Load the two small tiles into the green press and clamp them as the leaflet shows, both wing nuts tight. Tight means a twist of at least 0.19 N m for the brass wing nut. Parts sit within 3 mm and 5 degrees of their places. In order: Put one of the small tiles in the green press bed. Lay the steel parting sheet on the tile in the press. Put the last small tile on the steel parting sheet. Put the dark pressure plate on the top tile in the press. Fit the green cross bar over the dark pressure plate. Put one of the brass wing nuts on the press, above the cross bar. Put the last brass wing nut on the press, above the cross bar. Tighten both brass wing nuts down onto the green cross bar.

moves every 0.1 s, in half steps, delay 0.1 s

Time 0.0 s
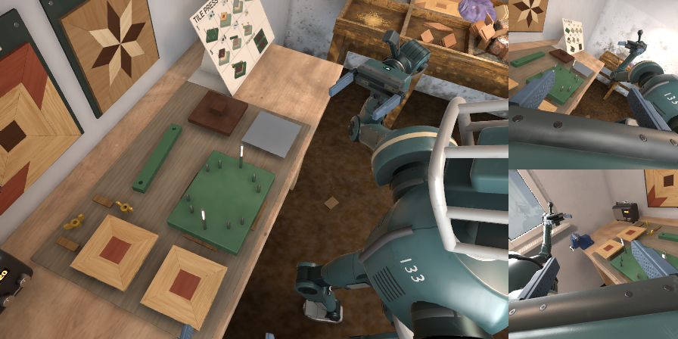C554 R562623385425513435438519576110e601691429 L501629272515510598597478488110e539680205

hold
R500494500 L500494500
R500480500e501480502 L500480500e500480500
R500464500e500464500 L500464500e500464500
R500454500e500452500 L500452500e500454500
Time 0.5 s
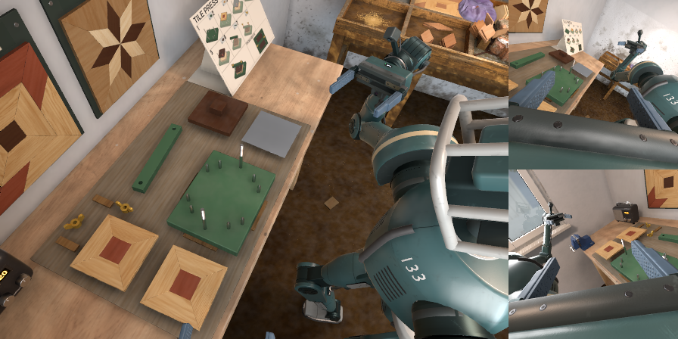C554 R562620385425513435438519576110e602689429 L501625272515510598597478488110e539679205

R500452500e500450504 L500452500e498454501
R500454500e499454503 L500456500e498456501
R500468500e498468492 L500468500e504464500
R500486500e498486489 Le506480499
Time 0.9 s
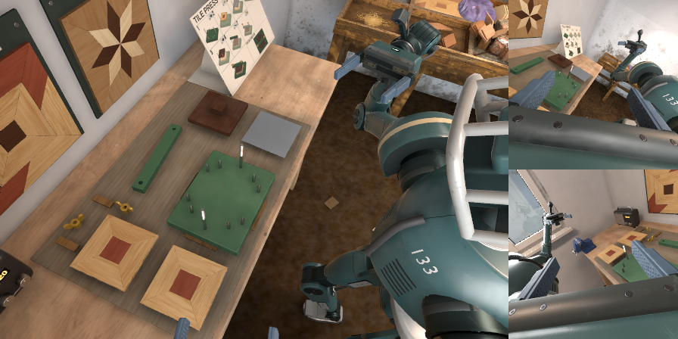C554 R562610385425513435438519576110e602679430 L501616272515510598597478488110e539669205

R500498500 L500498500
hold
hold
hold
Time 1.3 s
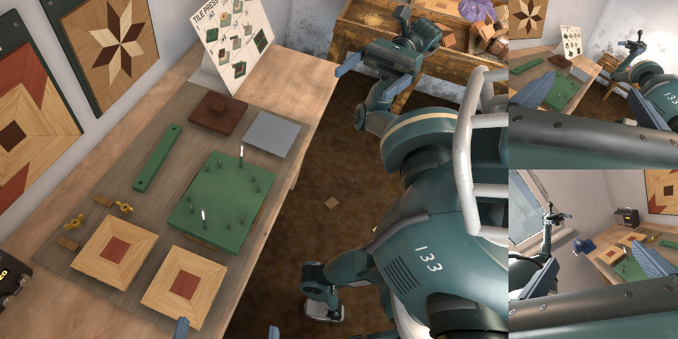C554 R562610385425513435438519576110e601678429 L501615272515510598597478488110e540667205

B499500499
B495499490
B488498475
B479497457
B471496443
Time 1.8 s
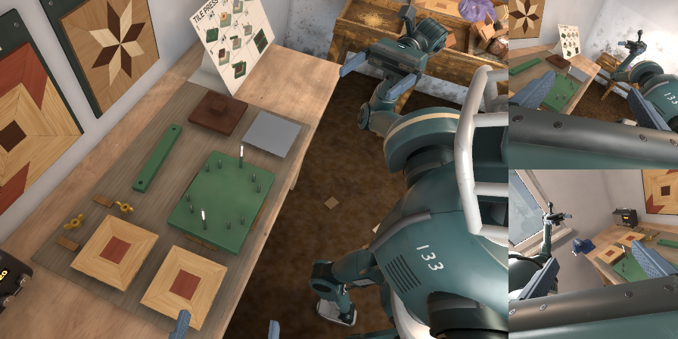C554 R566610387423513438440519578110e607678429 L501615275518510598596478485110e538667208

B467496435
B467496435
B470496440
B476497451
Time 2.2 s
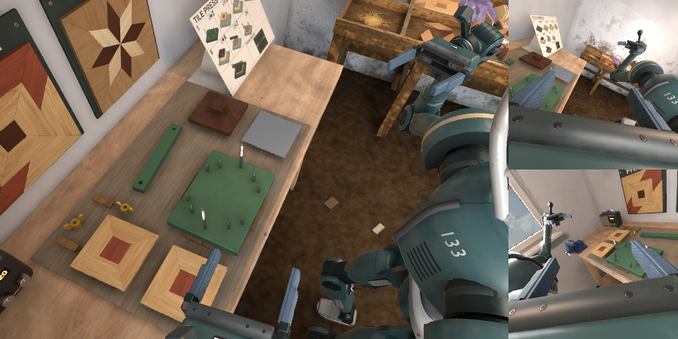C554 R598610393412512454457519588110e650678426 L512615297537510592591478465110e534667225

B484498467
B493499485
hold
hold
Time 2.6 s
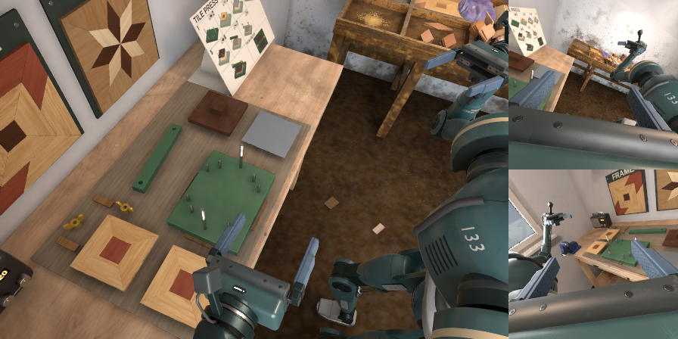C554 R612610394408512462465518592110e662678423 L518615305545510589588478458110e533667230

hold
hold
hold
hold
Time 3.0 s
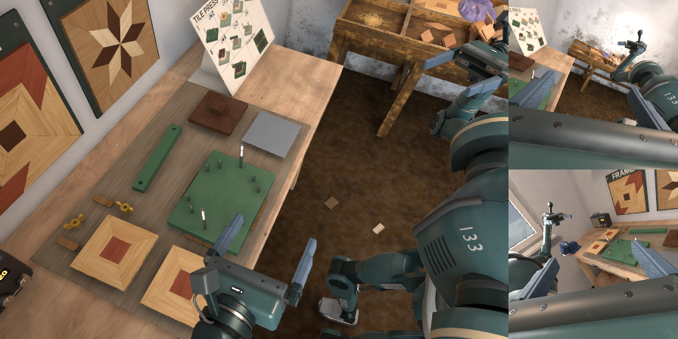C554 R611610394408513462464519592110e661678423 L517615305545510589588478458110e533667230

E501500
E517501
E545503
E574505
E588506
E580506
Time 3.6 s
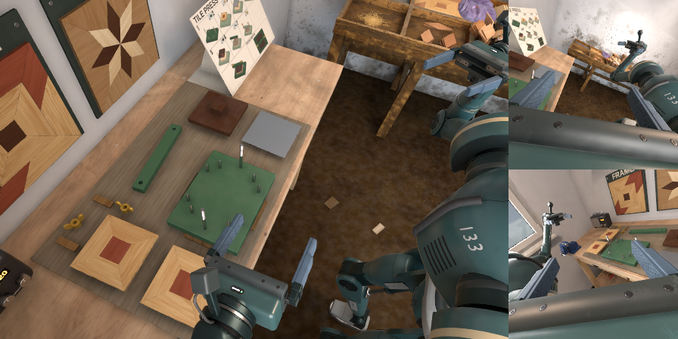C554 R611610394408513462464519592110e662678423 L517615305545510589588478458110e533667230

E553504
hold
hold
hold
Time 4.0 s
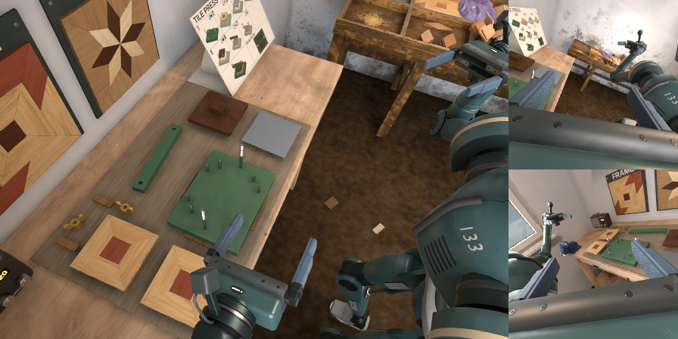C554 R611610394408513462464519592110e662678423 L517615305545510589588478458110e533667230

hold
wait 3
R499500498
R496496495498496501500
R492494493498492501500
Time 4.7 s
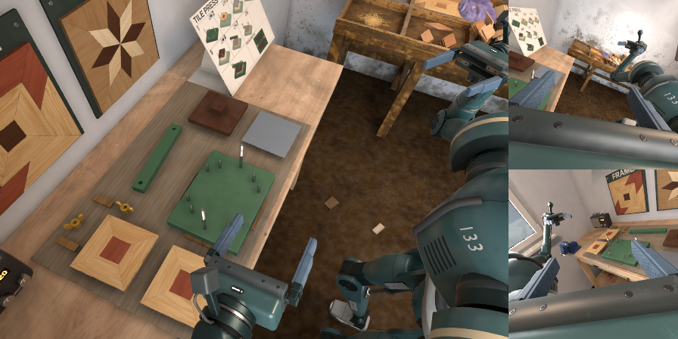C554 R611610393409512462464519591110e662678423 L517615305545510589588478458110e533667230

R490490487496490502500
R487488482496488502500
R483486477494484501500
R480482476492482501500
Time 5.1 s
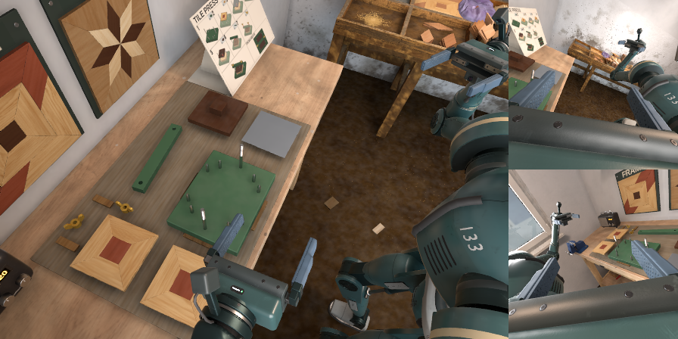C554 R608607390412511454457521588110e661676424 L517615305545510589588478458110e533667230

R479480472490480502500
R477478469487476501500
R474476468483476501500
R470476467480476500500
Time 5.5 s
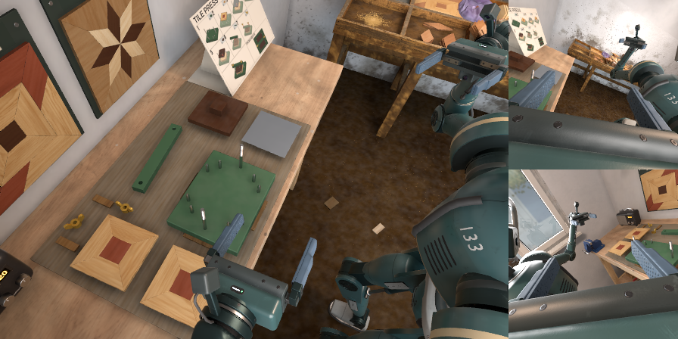C554 R602602383422504438441529576110e661673427 L517615305545510589588478458110e533667230

R467476466477474497500
R465474470474476496500
R462476473472478495500
R456478476468480492500e500480511
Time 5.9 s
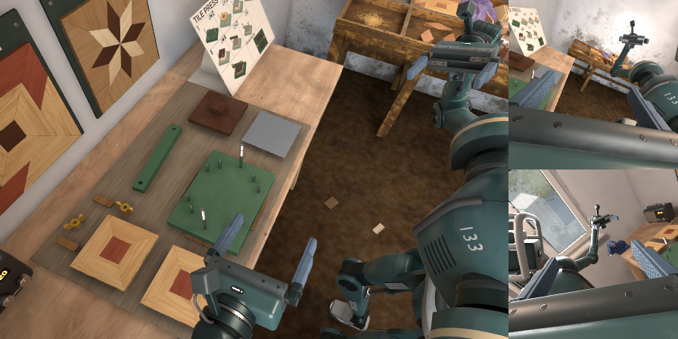C554 R595597377434494425430543558110e660669429 L517615305545510589588478458110e533667230

R449480479465482490500e501480513
R443486486462486489500e500480511
R438492493461490487500e498482510
R430498501460496483500e498482510
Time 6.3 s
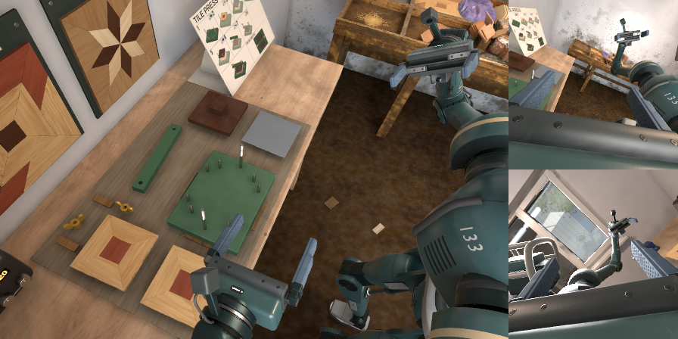C554 R584594373441480422429559538110e660666431 L517615305545510589588478458110e533667230

R422506507458500479500e496482511
R416518514457506478500e500484509
R413534521458512475500e501482506
R411548527459516472500e501482508
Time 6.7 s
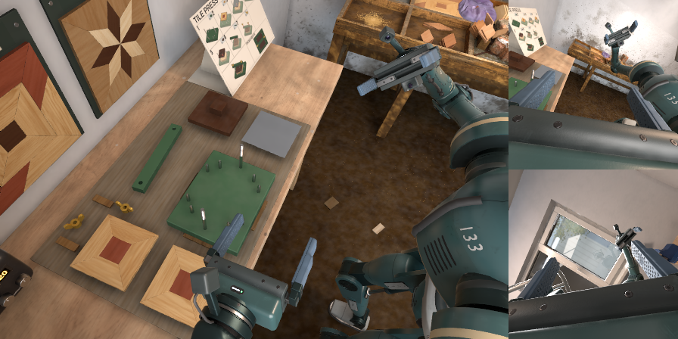C554 R568597375436466431439577518110e659662433 L517615305545510589588478458110e533667230

R412564533463520471500e501482508
R416578538466524467500
R423594543469528466500
R431606546473530464500
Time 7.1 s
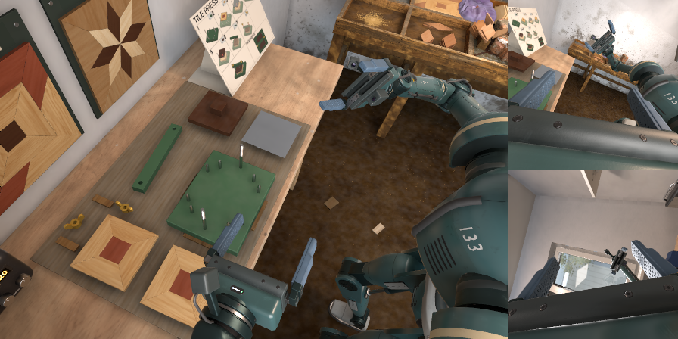C554 R550612382420466451460592502110e659659435 L517615305545510589588478458110e533667230

R442616550477534464500
R454620554480536465500
R468622556483536468500
R480620557488536468500e501490502
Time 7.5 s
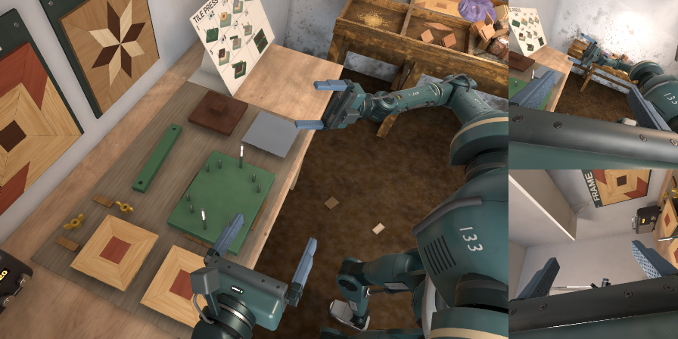C554 R538636393404482478483598493110e659655436 L517615305545510589588478458110e533667230

R491616557491536469500e498484505
R503608556494536472500e500486504
R510602552497536473500e497494503
R518594549498534477500e495494502
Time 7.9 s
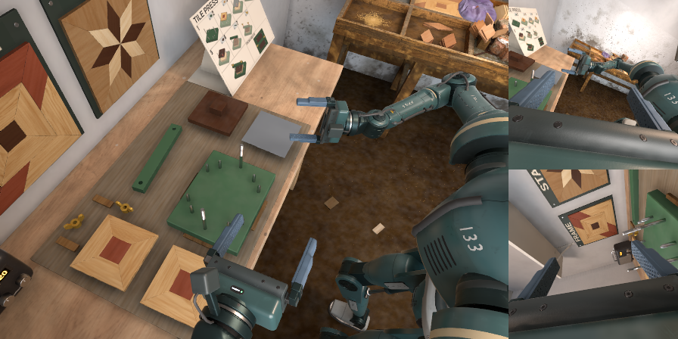C554 R537663406400504507503599489110e659653436 L517615305545510589588478458110e533667230

R523584547502530479500e497492503
R528574542503528481500e499494503
R531566539503526481500e498498501
R530556533503522483500e498498501
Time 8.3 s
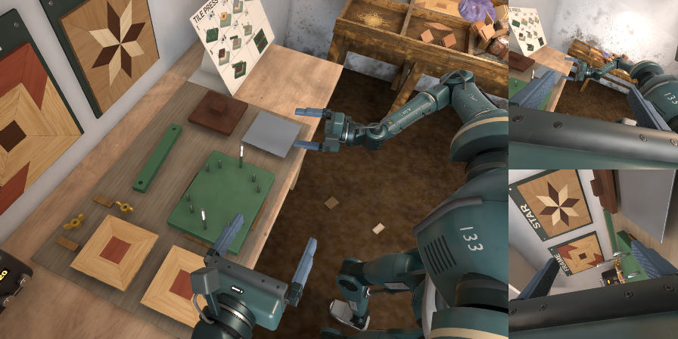C554 R542677414405516526513598488110e658652437 L517615305545510589588478458110e533667230

R528548529503520488500e498500501
R524538524504516489500e496498502
R522530519502512490500e500498500
R517522514501510493500e498496501
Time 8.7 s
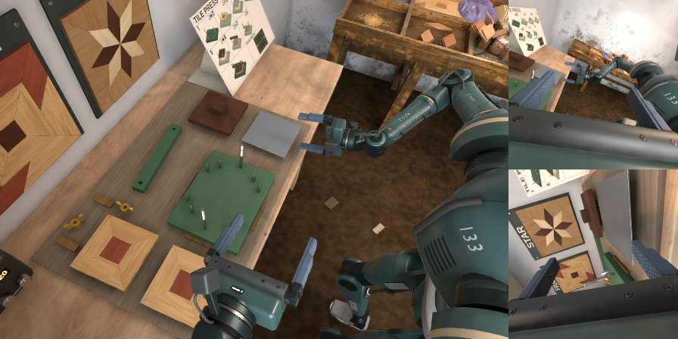C554 R548687420411524539521597489110e658652437 L517615305545510589588478458110e533667230

R512516508502508495500
R504508505
hold
hold
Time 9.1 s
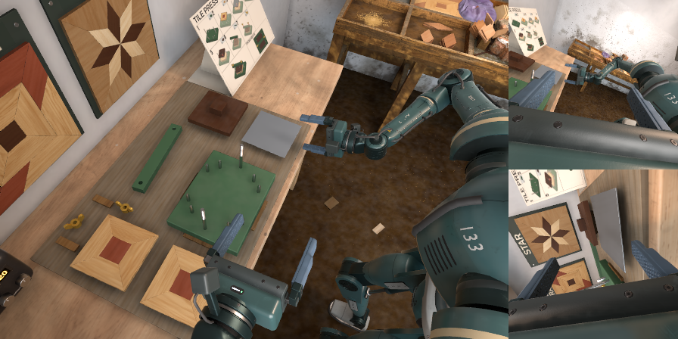C554 R550690422413526543524597489110e658652437 L517615305545510589588478458110e533667230

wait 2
L499500503
L500498509501498497500
L500494515503496492500e500498496
L499494522504496489500e502496490
L498492529503494488500e502496490
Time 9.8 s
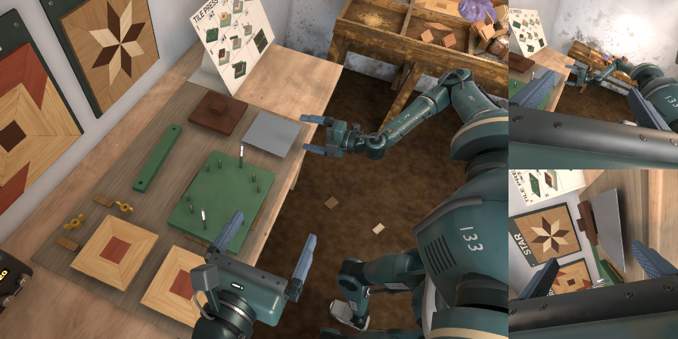C554 R550690422413526543524597489110e658652437 L517614308543508590588476459110e534666229

L499492536504492485500e501496493
L497492541506490480500e502496490
L493494543507490477500e503494488
L490496546507488473500e505494487
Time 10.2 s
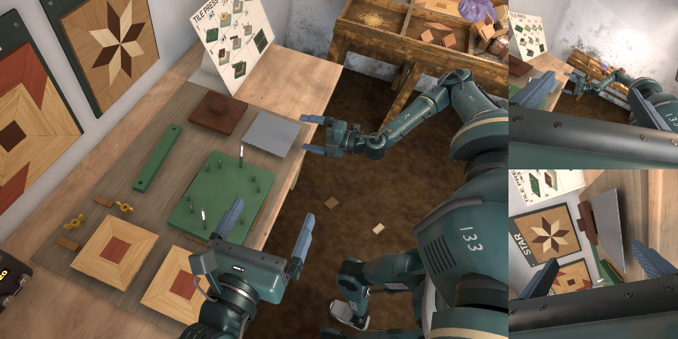C554 R550690422413526543524597489110e658652437 L517613314540501592587468463110e534666228

L489500549507486471500e504494485
L485506550508484468500e506494484
L483510549507482466500e506494484
L477518547507478462500e507492481
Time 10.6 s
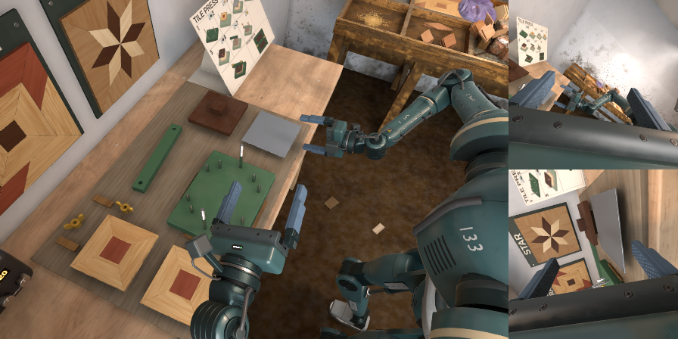C554 R550690422413526543524597489110e658652437 L515612325530488595581451469110e535664225

L474526545506476460500e508494479
L469536538507474457500e508492479
R500498500 L466546531506472455500e509492481
L462558522504470454500e510490478
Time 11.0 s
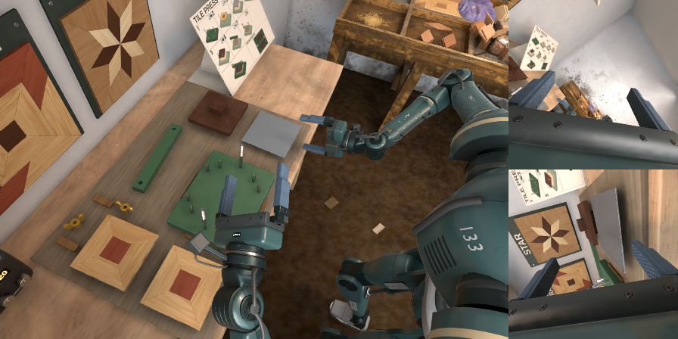C554 R550690422413526543524597489110e658652437 L509618334509478597568430478110e536663221

L460566514504468454500e510490478
L458576504503464457500
L459586492501462458500
L462592480501460458500
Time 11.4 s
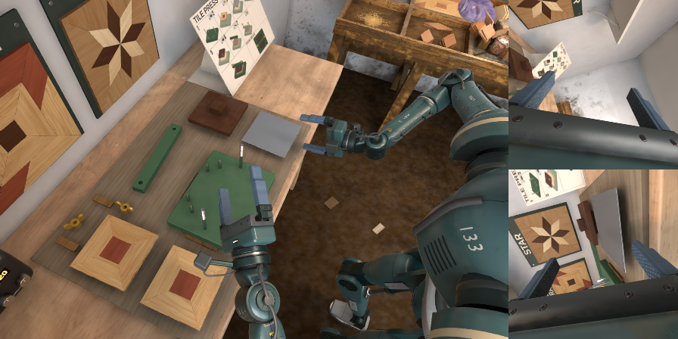C554 R550690422413526543524597489110e658652437 L501631338479477595545412489110e538661217

L465596470499460459500e508486479
L469598459495460460500e507482481
L474598448495458465500e509484481
L482598440494458468500e510488482
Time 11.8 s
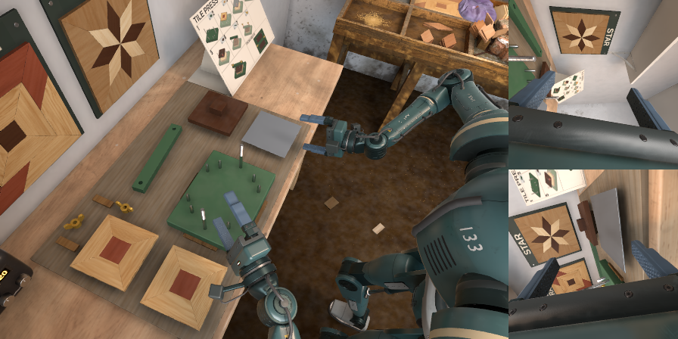C554 R550690422413526543524597489110e658652437 L493651332447489584518402499110e540659213

L488592435494460472500e509490485
L494586433493462475500e509492485
L500578432492464477500e508492488
L505568432491468480500e508490488
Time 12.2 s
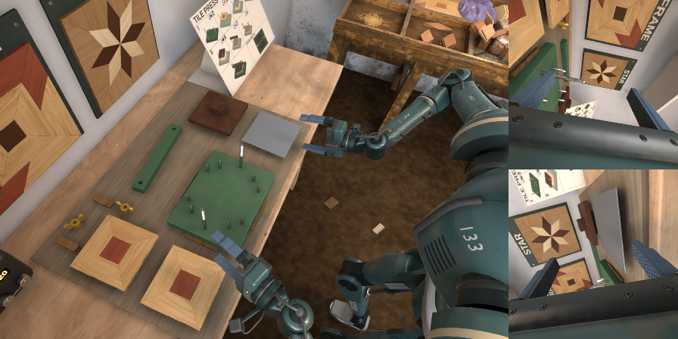C554 R550690422413526543524597489110e658652437 L491671319425507565496400505110e542657209

L506560436491470484500e507494490
L508550444492474486500e506496493
L509540452493478490500e504496494
L509530461494484492500
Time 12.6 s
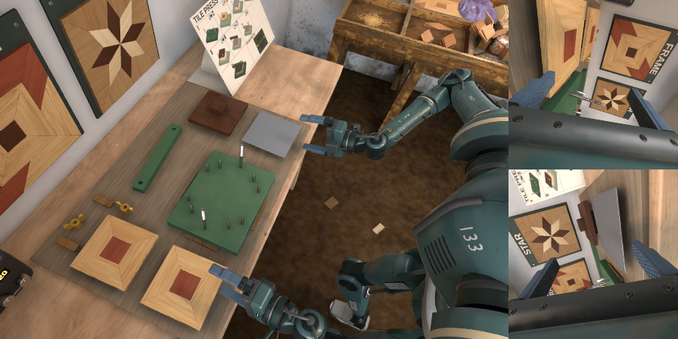C554 R550690422413526543524597489110e658652437 L492684305414520547482402509110e544655207

L507522471496488495500
L504514480497492497500
hold
hold
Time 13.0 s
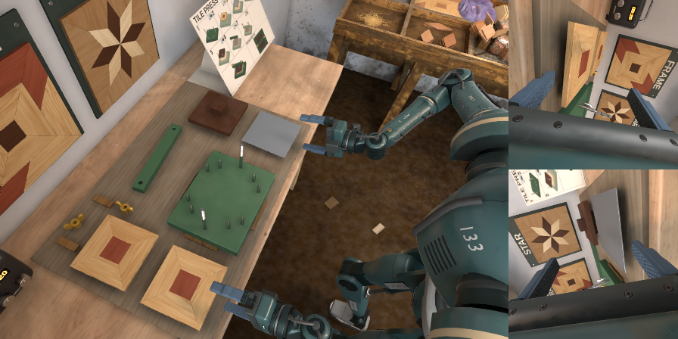C554 R550690422413526543524597489110e658652437 L494690298411526537477403510110e545655206

hold
L490504507502498499500
L482508513503498501500
L473510519502498504500
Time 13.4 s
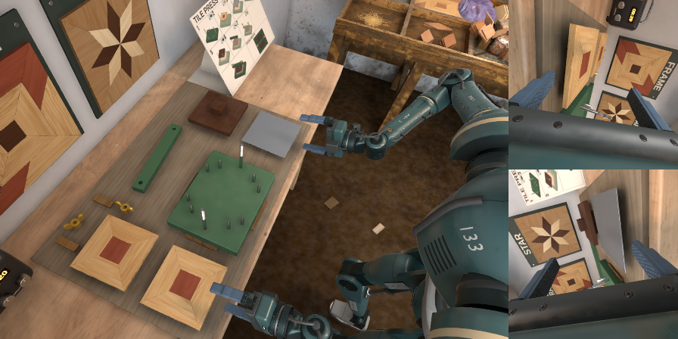C554 R550690422413526543523597489110e658652437 L493690299411526537476403510110e545656206

L469508518502498504500
L468504517502498505500
L471502513502500505500
L476500511502500505500
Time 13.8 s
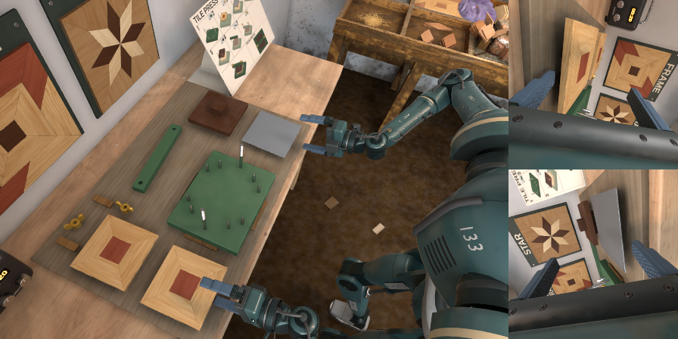C554 R550690422413526543524597489110e658652437 L487692302409522536479403508110e542659211

L482498508502500504460e492500510
L489500505501500502460e494498505
L495500502501500502460e496498502
L500502500500500500460
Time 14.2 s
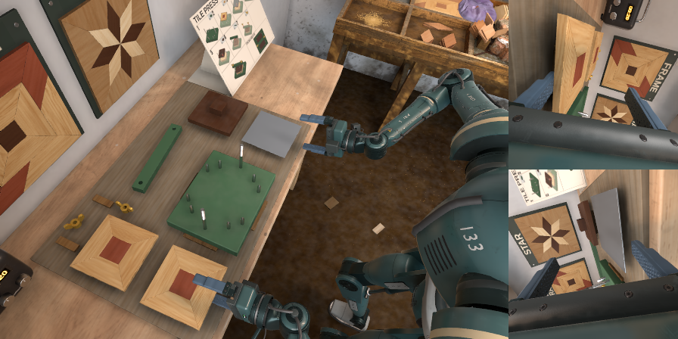C554 R550690422413526543524597489110e658652437 L483691304409519536482402507098e541660213

L499500498500500500460
L499500498500500500460
L500500500500500500460
L500500500500500500460
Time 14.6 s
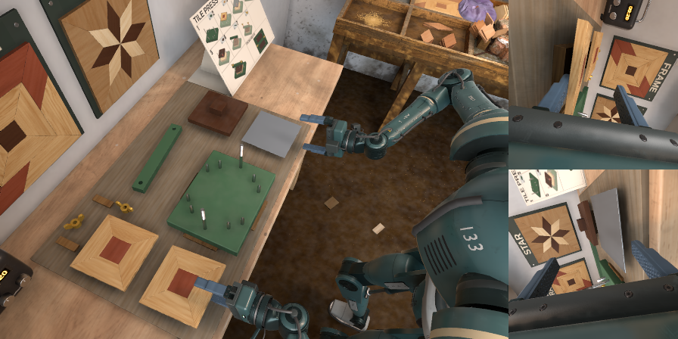C554 R550690422413526543524597489110e658652437 L482692304409519536482402506062e541660213

L500500500500500500460
L500500500500500500460
L500500500500500500465
hold
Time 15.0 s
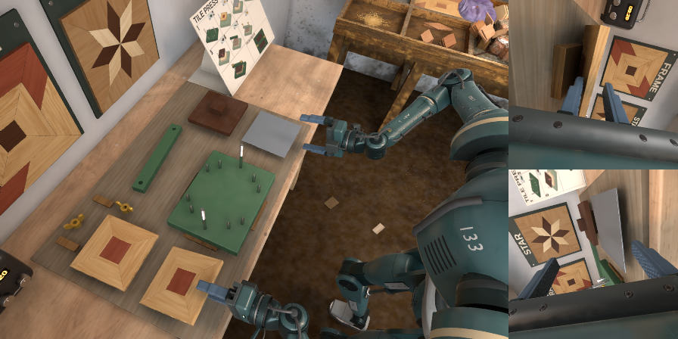C554 R550690422413526543524597489110e658652437 L482692304409519536482402506021e541660213

hold
hold
hold
L500474500
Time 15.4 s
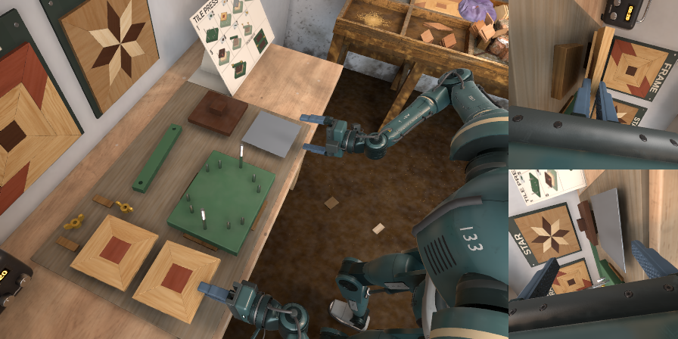C554 R550690422413526543524597489110e658652437 L482692304409519536482402507010e541660213

L501446502
L502418510500500500500
L507404521
L514404542500500500500
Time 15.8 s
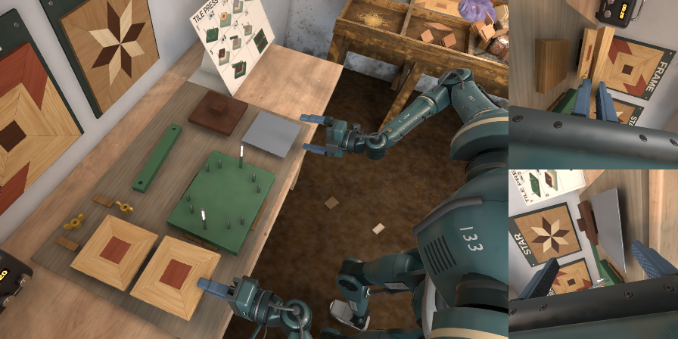C554 R550690422413526543524597489110e658652437 L483682305409520536481402507009e540656212

L524418564499502498500e458494554
L531440585498502496500e448506580
L536460595498502496500e450516599
L539474601498502496500e456518612
